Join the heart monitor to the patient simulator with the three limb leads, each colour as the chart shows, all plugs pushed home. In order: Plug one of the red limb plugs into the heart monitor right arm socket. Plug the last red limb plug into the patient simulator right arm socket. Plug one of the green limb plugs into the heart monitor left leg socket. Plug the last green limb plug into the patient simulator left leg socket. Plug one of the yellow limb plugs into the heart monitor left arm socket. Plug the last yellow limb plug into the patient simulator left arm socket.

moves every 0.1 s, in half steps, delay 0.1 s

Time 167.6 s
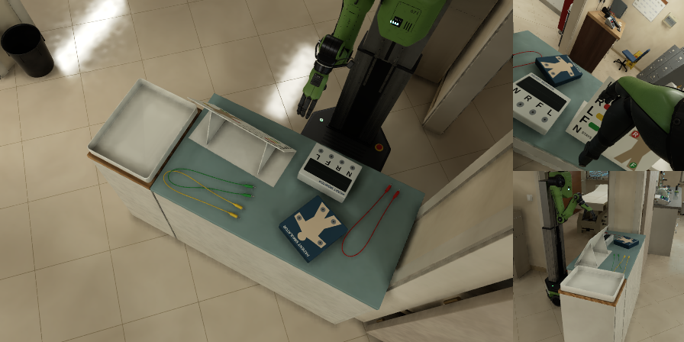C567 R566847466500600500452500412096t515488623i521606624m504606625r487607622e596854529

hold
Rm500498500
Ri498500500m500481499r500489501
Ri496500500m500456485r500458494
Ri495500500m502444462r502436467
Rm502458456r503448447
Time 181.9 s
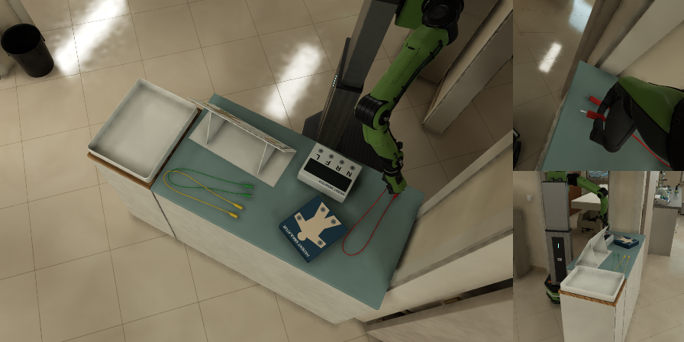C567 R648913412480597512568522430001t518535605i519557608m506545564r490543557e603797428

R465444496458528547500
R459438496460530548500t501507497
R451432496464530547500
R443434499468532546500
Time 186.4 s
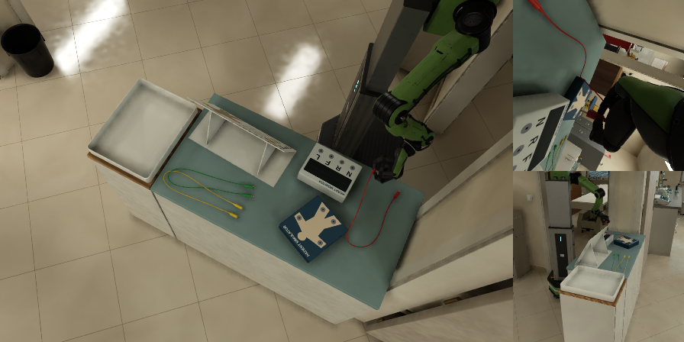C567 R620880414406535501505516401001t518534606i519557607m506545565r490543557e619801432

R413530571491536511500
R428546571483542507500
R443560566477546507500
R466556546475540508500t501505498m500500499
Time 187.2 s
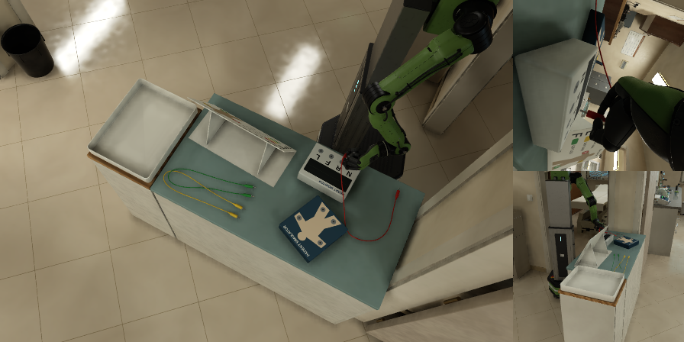C567 R600895435411528537460493409001t518535606i519557607m506545564r490543557e616819454

Rm500500501
R500500500r500500501
R500506500501502502500
R501510502501504502500
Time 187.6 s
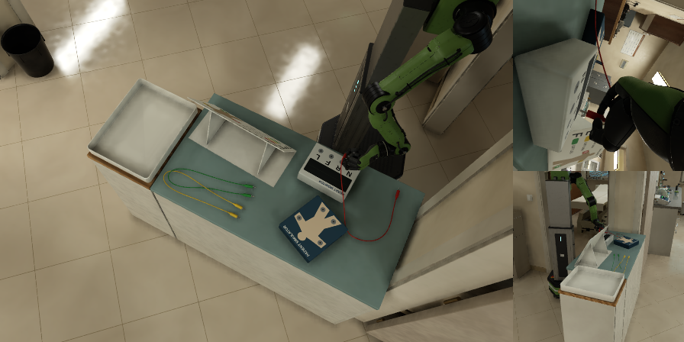C567 R600895435411528537460493409001t519535607i519557608m506545564r490543557e616820454

R501512502501504502500
R501510502
R501508502500502500500
R500508500
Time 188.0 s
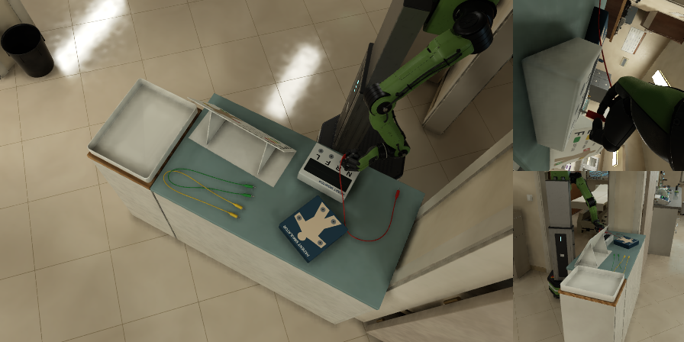C567 R600897435412527539458493410001t519535607i519557608m506545564r490543557e618822455

R500508500500502500500
R500506500
R501506502
R500506500
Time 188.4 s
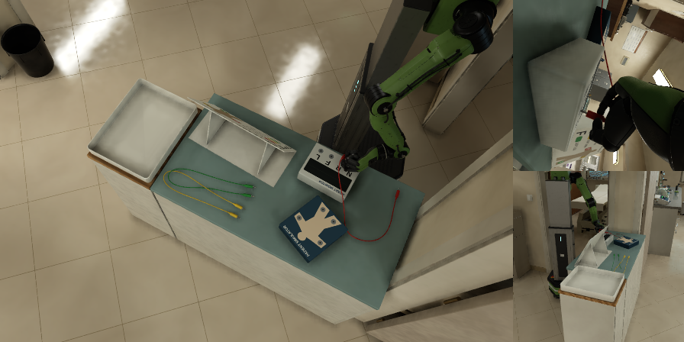C567 R600899435412527540457493410001t519535607i519557608m506545564r490543557e619823455

hold
Rt500505498i500495498
R500500500500500500500r500500499
Rt501506497i501494497m500500499
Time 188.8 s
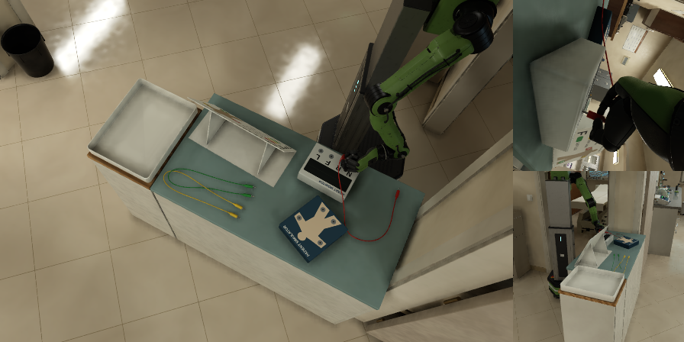C567 R600899435413527540456493410001t518535607i519557608m506545564r490543557e619824455

R500500500t501504498i501496498
R502500499
R503500497t501505498i501495497
R503504497t501506497
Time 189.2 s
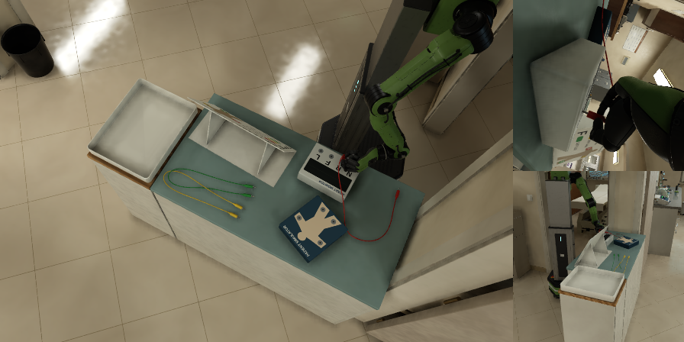C567 R600899435413527540456493410001t518535606i519557608m506545563r490543556e619824455

R501508497500502500500t501507497i501493496
R500510500t501506498i501494497r500500499
R500510500500502500500t502506497i501493496
Rt502507497m500500499
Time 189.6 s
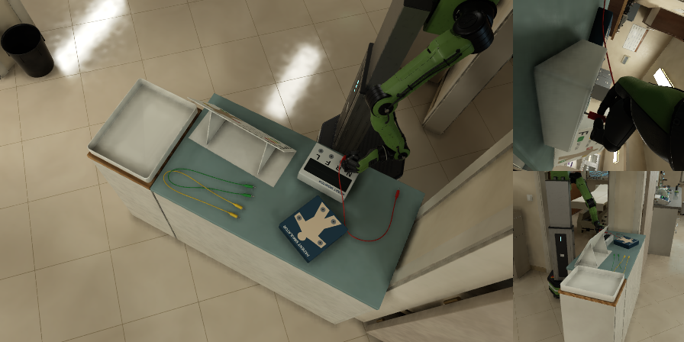C567 R601900435413527541456493411000t517535606i518557608m506545563r490543556e620825455

Rt502508496i501492495
Rt502509495i502491494
hold
Rt502507497i502493496
Rt501502499i501497499
Rt500499500i500501500
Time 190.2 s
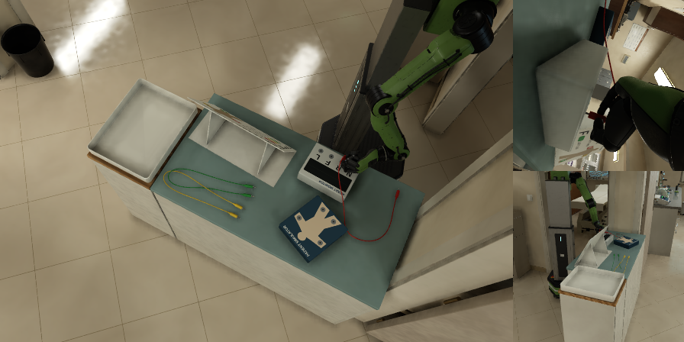C567 R601901435413527542455493411000t517536606i519557608m506545562r490543556e621825455

R500500500t500497500i499502500
Rt500496501i499503500
R498488501500498500500t500497501
R499478503500496500500t501500500i499503500m500500501r500500501
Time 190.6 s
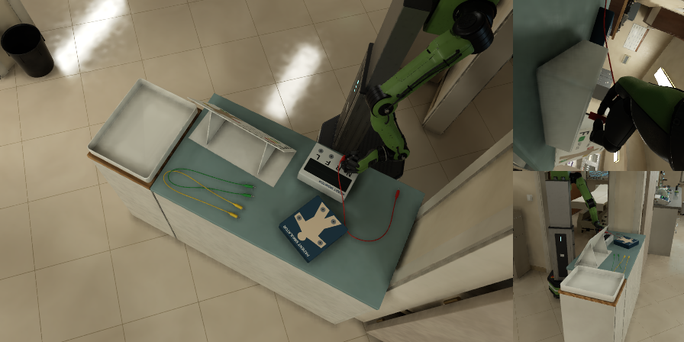C567 R601901435413527542455493411004t517533606i518559608m506545562r490543556e621825455

R498474501500494500500t500501500i500502500m500499506r500499505
R498478501500496500500m500500507r500497506
R498486501m500500506r500497507
Rm500500506r500499505
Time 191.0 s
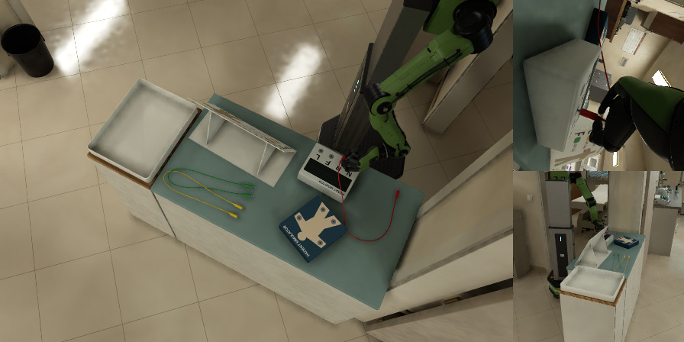C567 R600897435412527539458493410005t518532607i518561608m506544566r490542558e618822454

R500498500500500500500m500499505r500500504
Rm500500502
Rt500504500i500495500m500500502
Rt500505500r500500501
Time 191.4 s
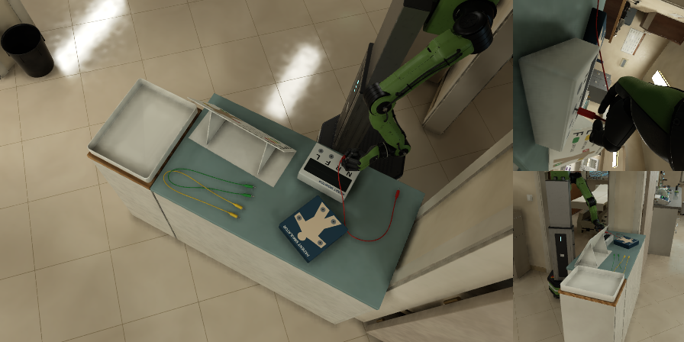C567 R600896435412527538459493409005t517533607i518562608m506544573r490540565e617821454

Ri500494500
Ri501494500
Ri501494499
Rt500497499i500499499
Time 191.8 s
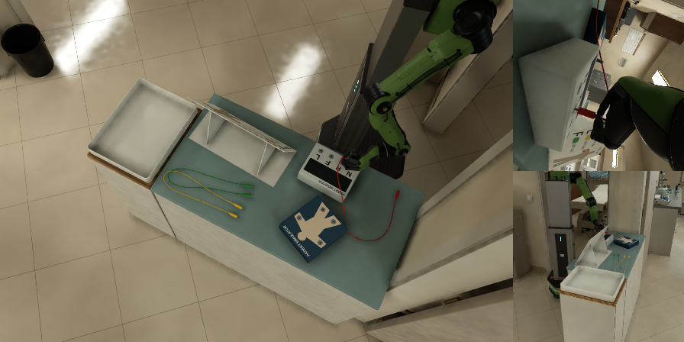C567 R600896435412527538459493409000t517537607i518556609m506544574r490540566e617821454

Rt501505496i501493495m500500499r500500499
Rt502513492i503487491m500500497r500500497
Rt502517490i503483489
Ri503485490m500500497r500500497
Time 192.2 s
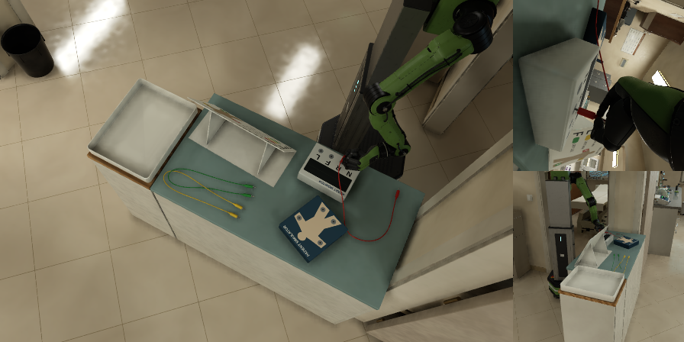C567 R600896435412527538459493409000t518537606i519553607m506544574r490540566e617821454

Rm500500497r500500497
R500502500t502515492i503486491m500500497
R500506500t502514492i503487491m500500497r500500497
R500510500500502500500t502515491i503486490m500500497r500501497
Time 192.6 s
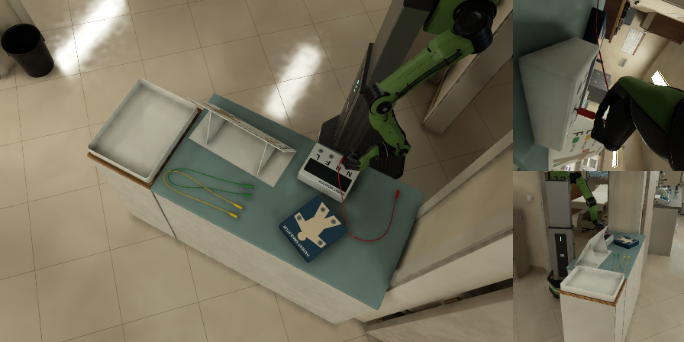C567 R600896435412527538459493409000t517537606i519552607m507544569r490540561e617821454

R500514500t503517490i504484489m500500497
R500516500499502498500m500500497r500501497
R500516500499502498500m500500497r500501498
Rt504516490m500501498
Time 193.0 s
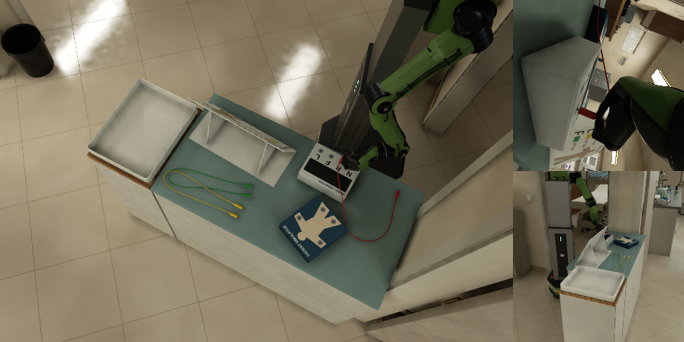C567 R600897435412527539457492410000t516538606i519552608m507544566r490541558e618822455

R501514497
Rm500501499r500501499
R501512497503500497500
hold
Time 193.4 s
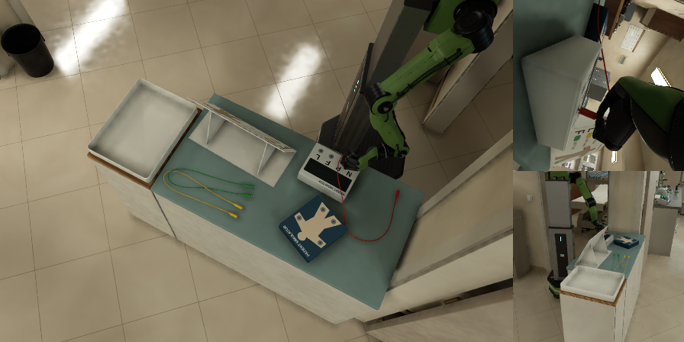C567 R599897435412526540457491410000t515538606i519553608m507545563r490542557e619823455

hold
R503510495t505518488i504482487
R504508492501498496500t505519487i505480485
R503510491t505520487
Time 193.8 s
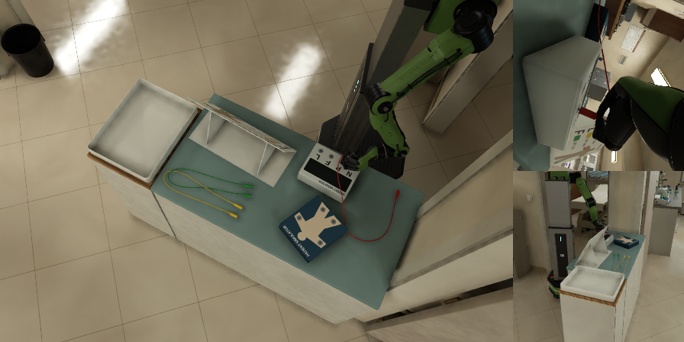C567 R600898435412527540457492410000t515538606i519552608m507545563r490543556e619823455

R500506494502500499500
R503508497
R503508497
hold
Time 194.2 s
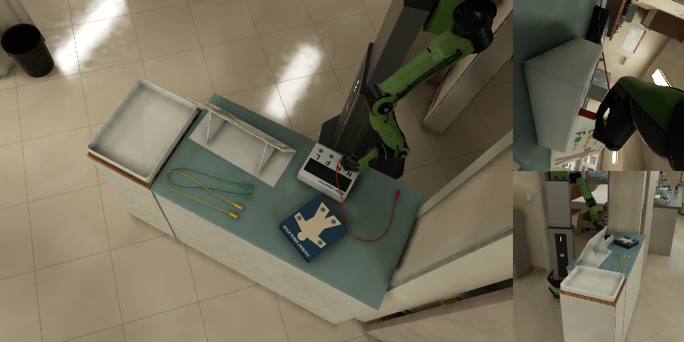C567 R600898435412527540457492410000t515538606i519552608m507545563r490543556e619823455

R503510495
hold
hold
R501504497
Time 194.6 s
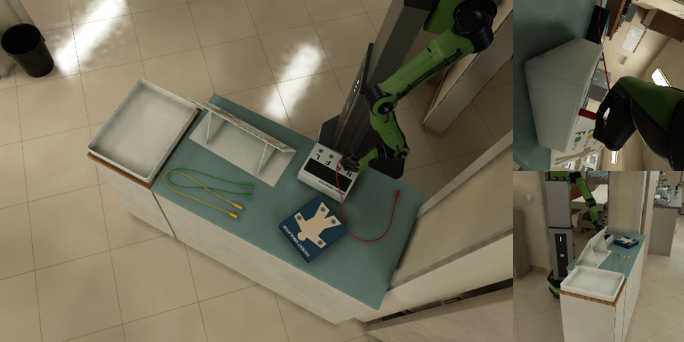C567 R600898435412526540457492410000t515539606i519552608m507545563r490543556e619823455

R500502500t504514491i503487490m500500502r500499502
R500500500t503502498i500501497m500499504r500498506
Rt503492501i499511500m500497508r500499507
Rt502490501i498513500m499499509r500500507
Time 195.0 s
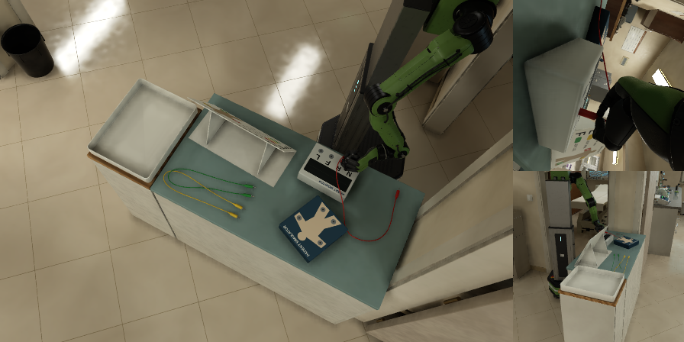C567 R600898435412527539457492410000t516538606i519554607m507544566r490541560e619823455

R501500497t501489502i498512501r500499505
R509494495500498500500t500495500i499505500
R518484490500496500500t500499500i500500501m500500502
R528470489501490497500t500501499i500499500m500500501
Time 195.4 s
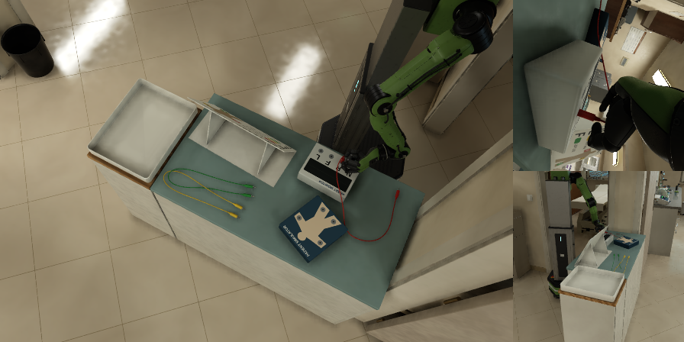C567 R600898434412527539458493410012t517528607i517566607m506543573r490540566e619823454

R531460486501484491500t500501500i500499500
R533454484506472479500t500501500
R532460482513462469500
R546494465519460461500
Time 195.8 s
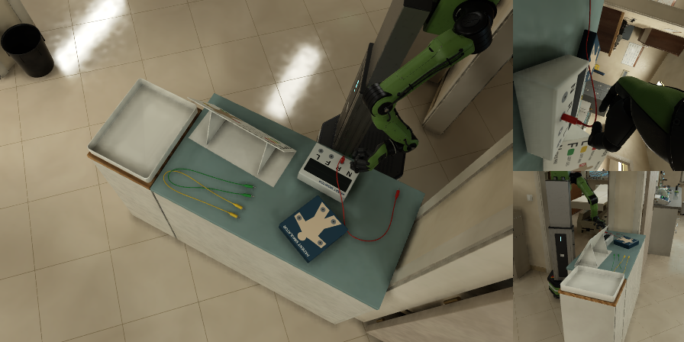C567 R607890430410535526472499404010t517529607i517565608m506543574r490540566e615815450

R563532447518462457500
R576554434515466455500
R578558434515468455500
R577556432515468455500
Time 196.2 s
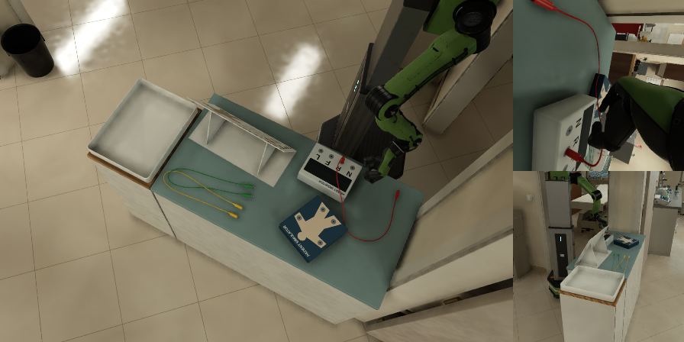C567 R618895420418556511497514401010t517529607i517565608m506543574r490540566e614804440

R577552432515468455500
R579548431517468455500
R581544431519468452500
R581538431524466451500
